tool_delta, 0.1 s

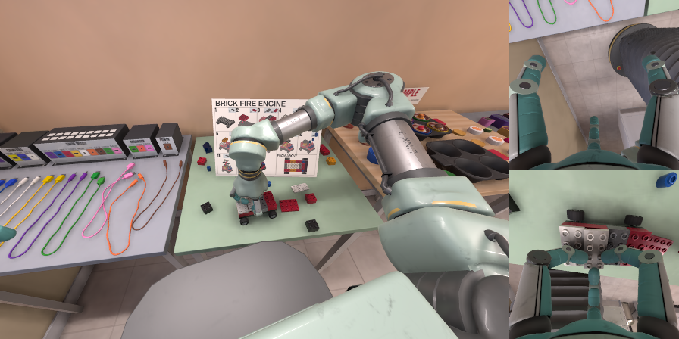R -7 463 305, 3 100 2, 98 -2 -18, 23, tips 0 -18 132, 17 10 133, -17 10 132. L -433 237 67, 0 100 0, 88 0 47, 142, tips 0 82 147, 71 -41 147, -71 -41 147. Base. Head -18 45. Camera 527, 0 71 71, 100 0 0

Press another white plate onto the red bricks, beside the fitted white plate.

R500500500500501504485t500502499i497499498m503499499 L500500500 B500500500
